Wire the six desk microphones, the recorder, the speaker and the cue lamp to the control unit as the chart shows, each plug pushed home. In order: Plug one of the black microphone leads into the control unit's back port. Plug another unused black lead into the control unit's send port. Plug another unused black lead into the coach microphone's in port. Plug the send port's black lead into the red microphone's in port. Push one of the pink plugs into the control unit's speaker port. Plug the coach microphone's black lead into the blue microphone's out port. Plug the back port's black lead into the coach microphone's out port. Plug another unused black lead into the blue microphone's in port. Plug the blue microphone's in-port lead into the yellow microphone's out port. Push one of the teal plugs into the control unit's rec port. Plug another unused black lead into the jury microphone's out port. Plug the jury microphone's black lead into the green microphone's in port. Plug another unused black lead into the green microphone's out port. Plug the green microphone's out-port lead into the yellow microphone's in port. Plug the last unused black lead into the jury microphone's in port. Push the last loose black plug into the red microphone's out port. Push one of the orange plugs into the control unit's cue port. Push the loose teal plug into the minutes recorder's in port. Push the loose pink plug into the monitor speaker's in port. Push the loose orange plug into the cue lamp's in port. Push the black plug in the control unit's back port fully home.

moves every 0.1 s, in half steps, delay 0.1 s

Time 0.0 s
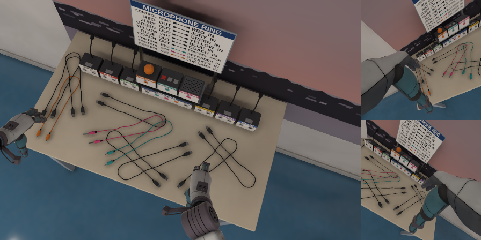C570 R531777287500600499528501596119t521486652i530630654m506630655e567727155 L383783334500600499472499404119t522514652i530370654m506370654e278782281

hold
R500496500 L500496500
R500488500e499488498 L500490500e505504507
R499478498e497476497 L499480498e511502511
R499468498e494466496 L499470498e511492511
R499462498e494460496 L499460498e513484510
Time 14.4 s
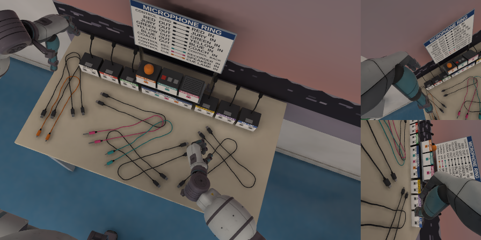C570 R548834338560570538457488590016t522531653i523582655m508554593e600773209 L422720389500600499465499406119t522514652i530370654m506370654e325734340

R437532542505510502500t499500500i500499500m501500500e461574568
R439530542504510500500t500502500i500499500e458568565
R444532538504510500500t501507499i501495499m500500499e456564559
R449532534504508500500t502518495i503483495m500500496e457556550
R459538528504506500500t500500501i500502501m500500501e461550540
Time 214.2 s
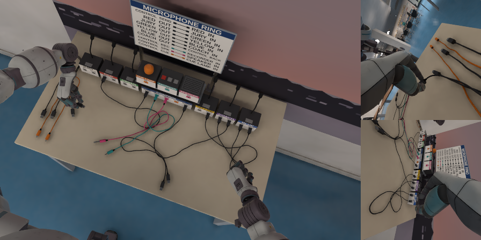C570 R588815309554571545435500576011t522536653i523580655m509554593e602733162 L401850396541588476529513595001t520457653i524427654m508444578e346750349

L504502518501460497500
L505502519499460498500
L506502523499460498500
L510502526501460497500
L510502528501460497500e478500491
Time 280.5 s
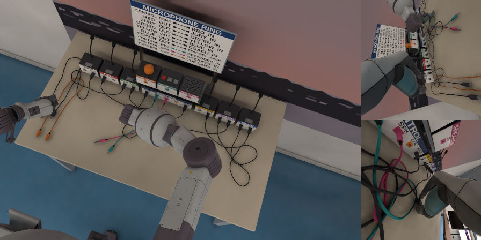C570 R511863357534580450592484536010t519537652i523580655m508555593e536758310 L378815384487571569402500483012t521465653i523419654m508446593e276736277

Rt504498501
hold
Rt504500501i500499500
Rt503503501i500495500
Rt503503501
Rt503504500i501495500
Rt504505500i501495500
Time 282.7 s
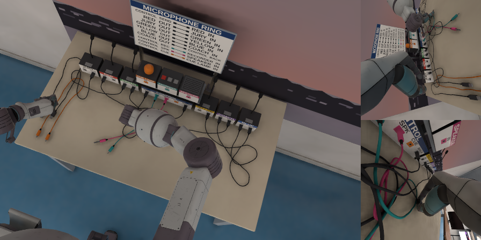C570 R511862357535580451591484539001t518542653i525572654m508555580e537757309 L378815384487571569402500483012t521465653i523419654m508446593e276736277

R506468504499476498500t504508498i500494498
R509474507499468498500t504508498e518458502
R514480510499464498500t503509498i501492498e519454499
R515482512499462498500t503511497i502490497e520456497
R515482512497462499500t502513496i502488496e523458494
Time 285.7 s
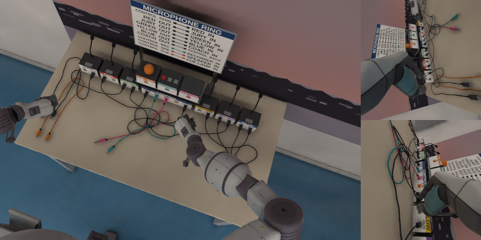C570 R536851375533573561423483562001t519542652i525572655m508556579e596747254 L378815384488571569402500483012t521465653i523419654m508446593e276736277

R526508514501464502500
R529512515501470502500
R530516519501476502500
R533524520500482500500
R528520519502486499500e482580475
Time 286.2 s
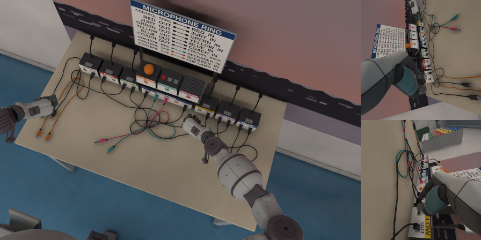C570 R541854380514572568409482538001t519542652i525572655m508556579e596766242 L378815384487571569402500483012t521465653i523419654m508446593e276736277

R518514515503490501500
R508512505
Rt503516495
Rt503511497i501489496
Rt503507499i500493498
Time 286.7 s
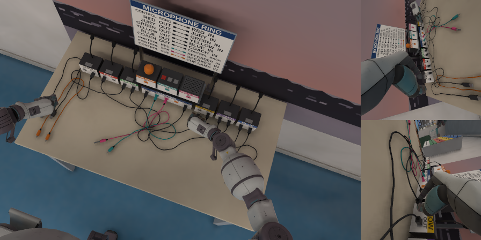C570 R545857382510572569407481533001t519542652i525572655m508556579e594774240 L378815384487571569402500483012t521465653i523419654m508446593e276736277

hold
hold
Rt502508498
hold
R501500504496500501500
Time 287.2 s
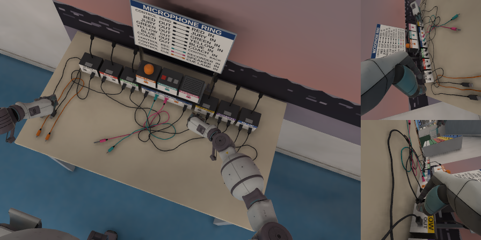C570 R545857382510572569407481533002t519542653i524573655m508556579e594774240 L378815384487571569402500483012t521465653i523419654m508446593e276736277

R502502510491500505500
R504500516489500506500
R504502518493500505500
R506500517
R506502515
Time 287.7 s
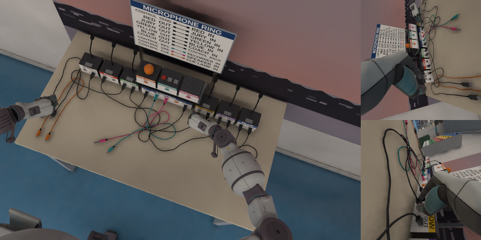C570 R546857385508576565408480534002t519542653i524573655m508556579e592773245 L378815384487571569402500483012t521465653i523419654m508446593e276736277

R506498511t500508498i501491497
Rt500510497i502490496
Rt500511497i502488496
Rt500513496i502486496
Rt500515495i502484495
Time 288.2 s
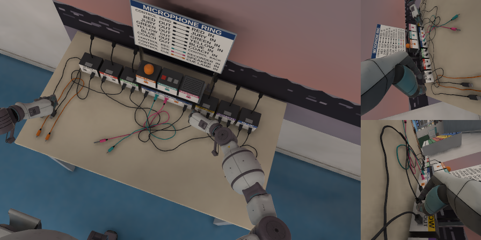C570 R546857386507576565408480534002t520542653i525573655m508556579e592773245 L378815384487571570402500483012t521465653i523419654m508446593e276736277

Rt501518494i503482493
R503500509t502527490i504473488m500500501
R505502513t503532487i505469485
R503502514500500500500
R502502516i499471486m500500499
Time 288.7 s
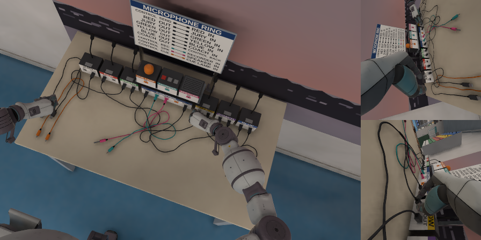C570 R547857387508576565408480534000t519542653i529570654m508556579e592773246 L378815384487571570402500483012t521465653i523419654m508446593e276736277

R503500520t505532487
R504500522
R506500521t507533487
hold
hold
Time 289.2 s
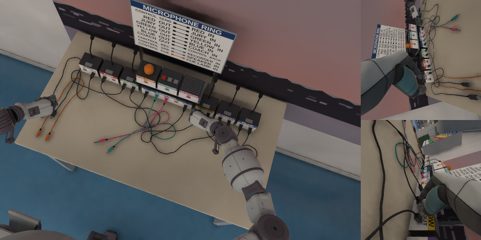C570 R547858388508576564408480534001t518542653i524571654m508556578e591774247 L378814383487571570402500483012t521465653i523419654m508446593e276736277

hold
R502500506
R499500498t506528489i505474488
R497500499t505525491i504477490
Rt505523492i504479491
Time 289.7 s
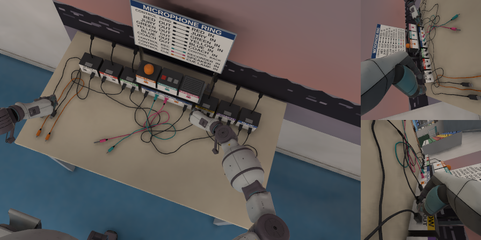C570 R547858388508576565408480534001t518542653i524571654m508555578e591773247 L378815384487571569402500483012t521465653i523419654m508446593e276736277

Rt505522493i504480492
Rt505520494i503481493
Rt505523492i503478491
Rt506531488i505471487
Rt506530489i505473488 Le500492504
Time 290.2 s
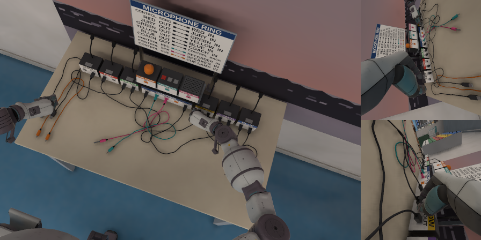C570 R547858388508576565408480534001t518542653i524571654m508555578e591773247 L378815384487571569402500483012t521465653i523419654m508446593e276736277

Rt505523492i504478491
Le500488506
Rt506526490i504475489
Rt506530489i505472488e500500500 Le502486506
Rt506533487i505469485
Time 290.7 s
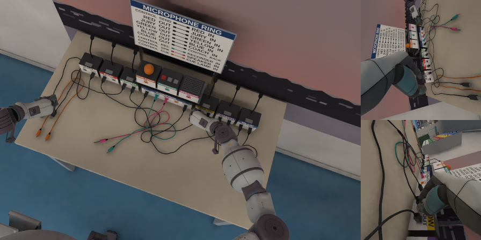C570 R547857388508576565408480534001t519542653i526571655m508555578e591773247 L378815384487571570402500483012t521465653i523419654m508446593e276733278

hold
Re502500499 Le501490504
hold
hold
Re500500500 Le502490506
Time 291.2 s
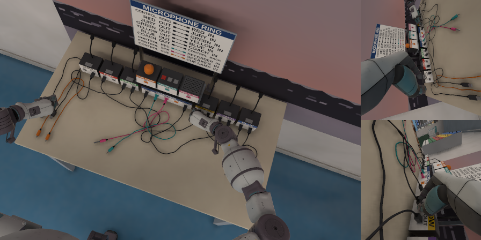C570 R547858388508576565408480534001t518542653i525571654m508555578e591773247 L378815384487571569402499483012t521465653i523419654m508446593e276731279

L500500500
hold
Re500500500 Le501492504
L500500500
hold
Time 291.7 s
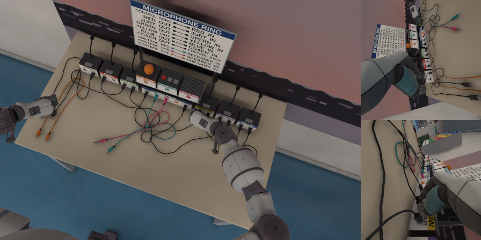C570 R547858388508576565408480534001t518542653i525571654m508555578e591773247 L378815384487571569402499483012t521465653i523419654m508446593e276729280

Re500500500 Le501490504
hold
hold
Re500500500 Le501492504
hold
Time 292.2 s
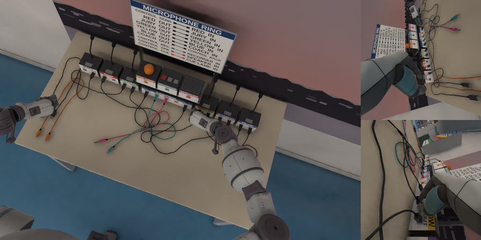C570 R547858388508576565408480534001t518542653i525571654m508555578e591773247 L378815384487571570402499483012t521465653i523419654m508446593e277728281

hold
Re500498500 Le501490504
hold
hold
Le503492503
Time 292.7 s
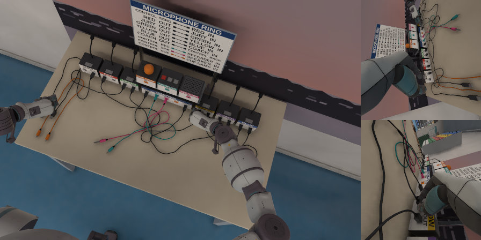C570 R547858388508576565408480534001t518542653i525571654m508555578e591773247 L378815384487571569402499483012t521465653i523419654m508446593e277726281

hold
hold
Le501490504
hold
Le502488506
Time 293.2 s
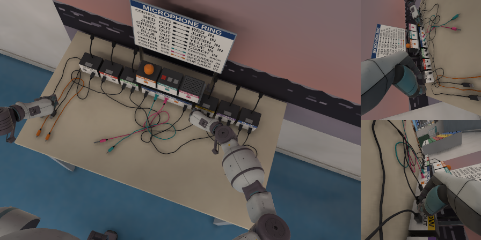C570 R547857388508576565408480534001t518542653i525571654m508555578e591773247 L378814384487571570402499483012t521465653i523419654m508446593e277724282

hold
Le502488506
hold
Le502488506
hold
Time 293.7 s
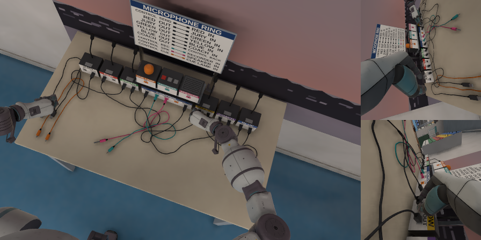C570 R547857388508576565408480534001t518542653i525571654m508555578e591773247 L378815384487571570402499483012t521465653i523419654m508446593e278721284

Le502486506
hold
Le502484506
hold
Rt508533487 Le505486509
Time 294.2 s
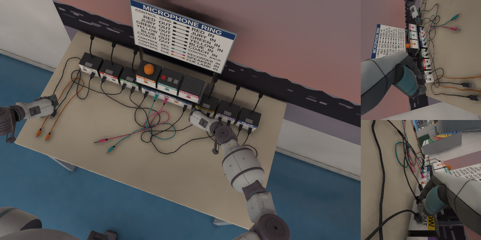C570 R547858388508576565408480534001t518542653i525571654m508555578e591773247 L378815384487571569402499483012t521465653i523419654m508446593e279718285

hold
Le502484506
L498500501e505482509
Le505478509
Le505480509
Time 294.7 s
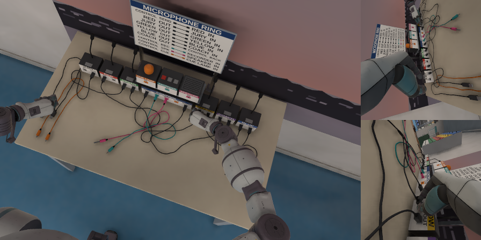C570 R547858388508576565408480534001t518542653i525571654m508555578e591773247 L378815384487571569402499483012t521465653i523419654m508446593e280714287

Le505480509
Le505484507
Rt507531488i505471486 Lt501501500i500499500e508486510
Rt503515496i502486495 L500502500499504498500t501503500i500497500
Rt501500500i499500500 L498502501499510498500
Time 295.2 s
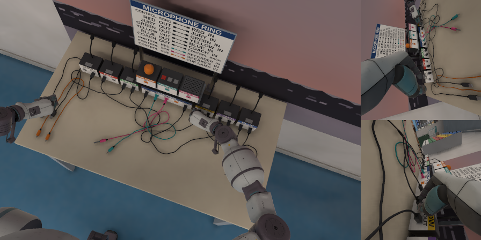C570 R547858388508576565408480534001t518542653i525571654m508555578e591773247 L378815384488571569401499484013t521466653i523418654m508446593e282710289

R500498500t500499500 L496508500499518498500
R501498502i500501500 L496512500499528498500
R499492498t500500499 L494516500499536498500
R495482493t500499500i500501500 L492516501497540499500
R494468479t501496500i500505500m500500502 L492516501497540499500
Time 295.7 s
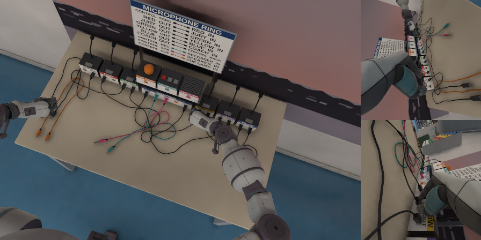C570 R546856388508576565408480534005t518539653i524573655m508555578e592771247 L378818384507571570400501509016t522467653i523417654m508446593e281712287

R494460460500502500500t502495500i499507500m500499506 L492518501497540499500
R501452440499506498500t503497500m500497507 L494516502497540499500e498534505
R507448425500510496500t502500500m500499508 L494516502497540499500e498548507
R511450426500512496500m500501505 L494514502498536501500e496554508
R511462436499510496500m500501505 L494514502496528501500
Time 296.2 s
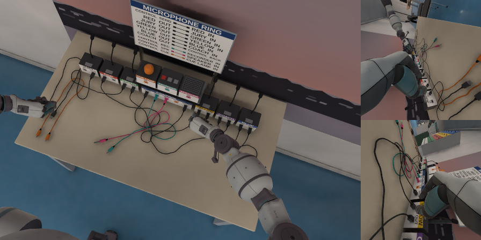C570 R547844372514575565410482540011t521535653i524580655m509554588e602752237 L377822384532572562410502543016t522468653i523417654m508446593e280721289

R510468447499508496500t501500500 L497512503496524501500
R515468448499510496500m500500503 L497510503497524499500
R520464437498512494500m500500502e512400481 L495512504497528499500
R526458426498514494500e512406464 L495512504498532501500
R539460420497516492500e514428439 L495516504496536501500
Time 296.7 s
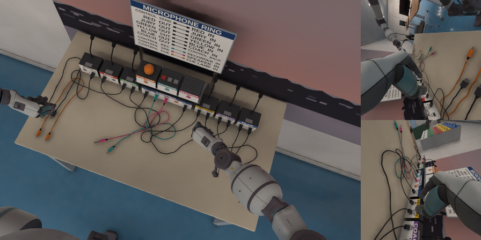C570 R552834356524574563414486549011t521535653i523580655m509554592e606728230 L377825384546573550424504565016t522468653i523417654m508446593e281742288

R551462417497518492500e513450420 L498516505496538501500
R560466418497518492500e512466406 L502516506496538501500
R565468421497518492500e509478397 L505516507497540503500
R569470421497518492500e504488390 L503516508497540503500
R569468421497518492500e499506377 L501514508496540501500
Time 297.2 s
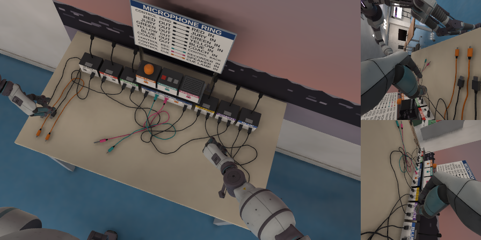C570 R567825335538573557422492562011t521535653i523580655m509554592e609720205 L376829384560574530451505587016t522468653i523417654m508446593e290766295

R567468422497518492500e493528366 L502516506496540501500
R567470420497518491500e485548361 L504518505497542503500
R564470425497516492500e476558364 L505514507500542504500
R559474429497516492500e470560377 L505516509499540503500
R546478445498512494500e472542408 L505514509497540503500e551510558
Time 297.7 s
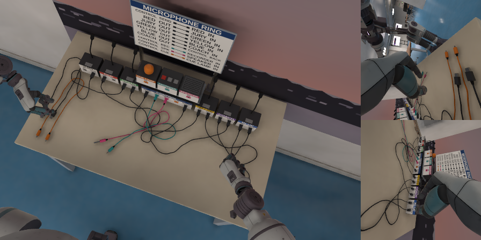C570 R584817314550572548432498574011t521535653i523580655m509554592e604732170 L376833385566575505485507599016t522468653i523417654m508446593e304778308

R531484463499508496500e480522441 L505516509498542505500e546488562
R518494480e489508470 L503516509500542504500e544476561
Re496502489 L503516509499540503500e542474557
R504498500499502498500 L505514509499538503500e538464556
L507516506500536504500e534448558
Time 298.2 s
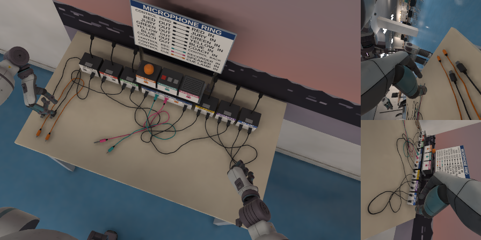C570 R589815309554571546435500576011t521535653i523580655m509554592e601735162 L376838385563575480521509597016t522468653i523417654m508446593e315773322

R500498500 L505510507501536504500e532434558
L500506506501536504500e535430555
L500510504500536504500e539438554
L500506506500538504500e545438552
L500506506500540504500e550442550
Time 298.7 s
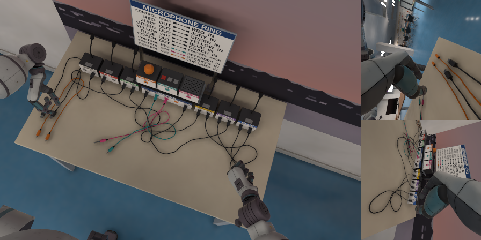C570 R589815309554571545435501576011t521535653i523580655m509554592e601735162 L376841385551576461551510586016t522468653i523417654m508446593e325757337

L500502506502540506500e548448544
L500506504502540506500e548458538
L501506504500542504500e546466532
L502504506500542504500e545472528
L501508504501542504500
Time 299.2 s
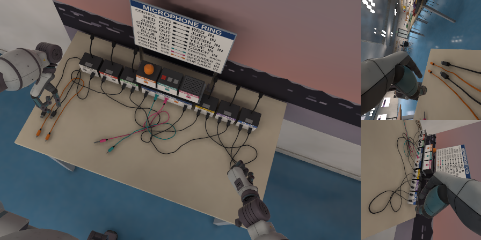C570 R589815309554571545435500576011t521535653i523580655m509554592e601735162 L375842386532577445578512562016t522468653i523417654m508446593e337746346

L504506505501542504500e537472518
L503506501502542506500e537468520
L505504502502542506500
L503508501501540504500
L503508501501540504500
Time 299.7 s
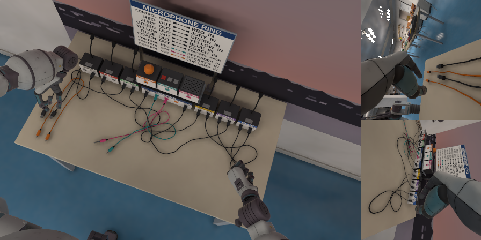C570 R589815309554571545435500576011t521535653i523580655m509554592e601735162 L375844387508578438595514530016t522468653i523417654m508446593e344741350

L501504502503540503500
L501506502503542503500
L502508499503540501500
L502510499503540501500e508484505
L498518501503536503500
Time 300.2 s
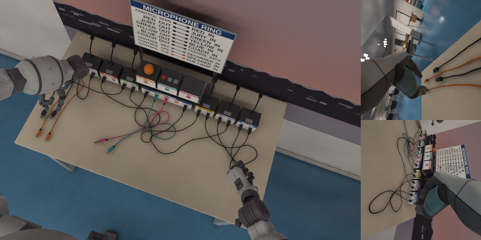C570 R589815309554571545435500576011t521535653i523580655m509554592e601735162 L373845387485579441599515494016t522468653i523417654m508446593e346738351

L496530501503534503500
L492544501501530502500
L490550502503526501500e499524498
L490544502502520499500e497526497
L492534501502514499500
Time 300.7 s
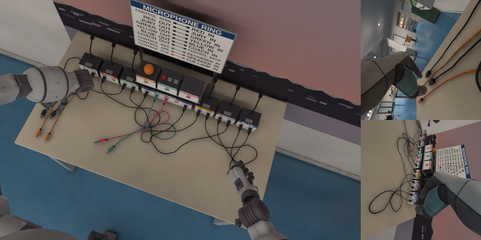C570 R589815309554571545435500576011t521535653i523580655m509554592e601735162 L371856387469579447594516470016t522468653i523417654m508446593e348741352

L496516501
hold
L500500500
hold
hold
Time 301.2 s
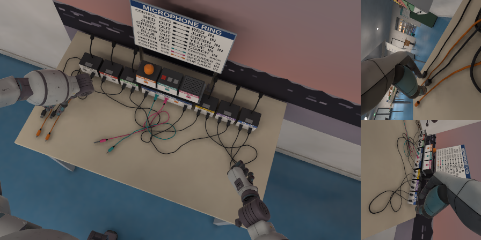C570 R589815309554571545435500576011t521535653i523580655m509554592e601735162 L370858388468580449593516467016t522468653i523417654m508446593e348742351

hold
L498502501500504500500
L498504501501508502500
L496504501501512502500
L495506504500514500500
L495508504500510500500
L496510501500506500500
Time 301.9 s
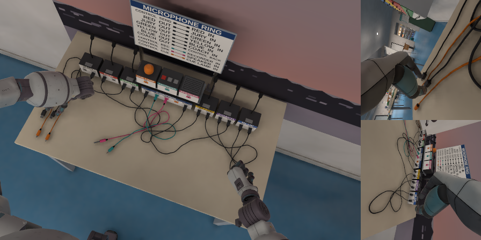C570 R589815309554571546435500576011t521535653i523580655m509554592e601735162 L369859389463580452590517459016t522468653i523417654m508446593e348742351

L498512501
L500512500
L502510499
L500508500
L500508500
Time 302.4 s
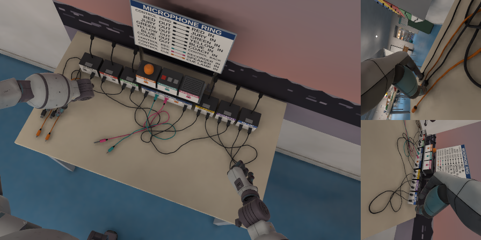C570 R589815309554571545435500576011t521535653i523580655m509554592e601735162 L369862389463580453589517458016t522468653i523417654m508446593e349743352

L500508500
L500506500
L499500498
L499498498
hold
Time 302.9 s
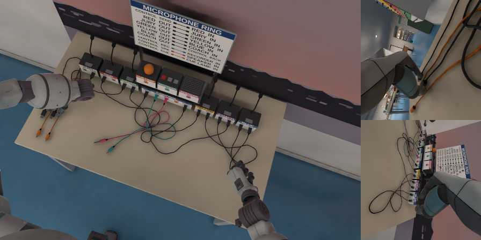C570 R589815309554571545435500576011t521535653i523580655m509554592e601735162 L369862388463580453589516458015t521467653i523417654m508446593e349744352

hold
hold
hold
L500508500
L500514500
hold
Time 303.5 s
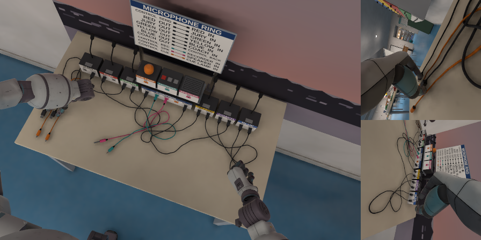C570 R589815309554571546435500576011t521535653i523580655m509554592e601735162 L369863389463580453589516458015t519466653i523417654m508446593e349744352

hold
Lt504502501
L495508498t505503501
Lt504500501
Lt503496501i500503501
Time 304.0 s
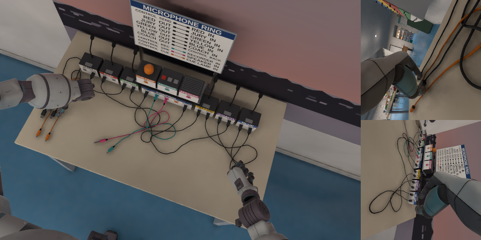C570 R589815309554571545435500576011t521535653i523580655m509554592e601735162 L369863389463580452589516458014t519466653i523417654m508446593e349744352

Li500503500
Lt503495500i500505500
Lt503494500i500506500
Lt504494500
Lt504495500i501506500
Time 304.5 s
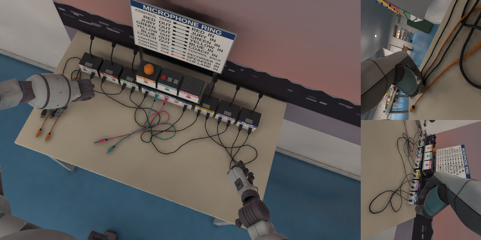C570 R589815309554571545435500576011t521535653i523580655m509554592e601735162 L369863389463580452589516458005t517460653i523424655m508446593e349744352

Lt504494500i501506500
Lt504499500i500502500
Lt504492498i501507498m500500499
Lt505486496i502513495m500501496
Lt506481494i503517494
